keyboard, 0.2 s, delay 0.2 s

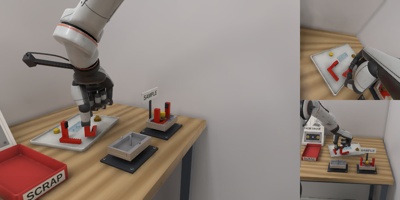R -187 248 582, 1 100 -1, -14 1 99, 0, tips 24 49 154, 26 80 156, 9 62 91, -14 59 81, -31 59 74. Camera 299, 0 28 96, 100 0 0

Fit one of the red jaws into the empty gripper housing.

> d25 r19 s25 e9 x1
